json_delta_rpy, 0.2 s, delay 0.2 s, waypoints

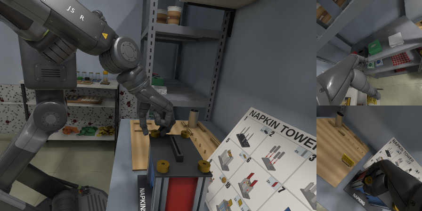R 246 -475 188, -1 0 -100, 99 -16 -1, 30, tips 15 24 125, 24 69 125, 6 70 125, -10 40 66, -21 39 60. L 338 426 400, 0 0 -100, -100 0 0, 96, tips 15 12 123, 21 -106 124, 4 -106 125, -13 -107 122, -28 -104 102. Base. Camera 39 -859 399, 46 83 -30, 88 -46 9

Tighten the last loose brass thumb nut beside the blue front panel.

{"right": {"position": {"x": 1.3, "y": -3.2, "z": 0.6}, "rotation": {"roll": -0.2, "pitch": -0.7, "yaw": 21.6}, "thumb": {"thumb_x": 0.2, "thumb_y": 0.2, "thumb_z": 0.0}, "index": {"index_x": 0.0, "index_y": 0.2, "index_z": 0.0}, "middle": {"middle_x": 0.2, "middle_y": 0.1, "middle_z": 0.8}, "ring": {"ring_x": 0.0, "ring_y": 0.0, "ring_z": 0.2}, "little": {"little_x": 0.2, "little_y": 0.0, "little_z": 0.0}}, "left": {"position": {"x": -0.4, "y": -0.4, "z": -0.7}, "rotation": {"roll": -0.2, "pitch": 0.1, "yaw": -0.1}}, "base": {"forward": -0.3, "left": -0.1, "turn_left": 0.0}}
